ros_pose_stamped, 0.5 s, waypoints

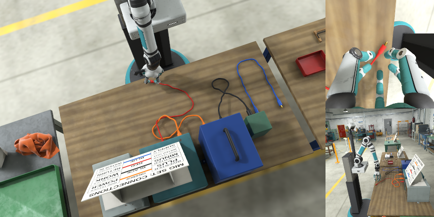R 339 -64 86, -8 -12 -99, -61 79 -5, 46, tips 0 -31 146, 30 -10 146, 18 25 147, -18 25 147, -29 -10 146. Base. Camera 1053 -79 1490, -34 1 -94, 30 95 -10
pose: {position: {x: 0.3391, y: -0.0639, z: 0.0860}, orientation: {x: 0.317, y: -0.946, z: 0.044, w: 0.058}}
gripper: {position: 0.0462}
thumb: {thumb_x: 0.0000, thumb_y: -0.0311, thumb_z: 0.1465}
index: {index_x: 0.0297, index_y: -0.0095, index_z: 0.1461}
middle: {middle_x: 0.0183, middle_y: 0.0253, middle_z: 0.1466}
ring: {ring_x: -0.0180, ring_y: 0.0252, ring_z: 0.1466}
little: {little_x: -0.0295, little_y: -0.0099, little_z: 0.1463}
base: {forward: 0.0000, left: 0.0000, turn_left: 0.000}

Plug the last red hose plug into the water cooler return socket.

pose: {position: {x: 0.3209, y: -0.0883, z: 0.0299}, orientation: {x: 0.331, y: -0.929, z: 0.102, w: 0.132}}
gripper: {position: 0.0461}
thumb: {thumb_x: 0.0000, thumb_y: -0.0314, thumb_z: 0.1464}
index: {index_x: 0.0298, index_y: -0.0096, index_z: 0.1461}
middle: {middle_x: 0.0183, middle_y: 0.0254, middle_z: 0.1466}
ring: {ring_x: -0.0180, ring_y: 0.0254, ring_z: 0.1466}
little: {little_x: -0.0295, little_y: -0.0100, little_z: 0.1463}
base: {forward: 0.0001, left: 0.0000, turn_left: 0.000}
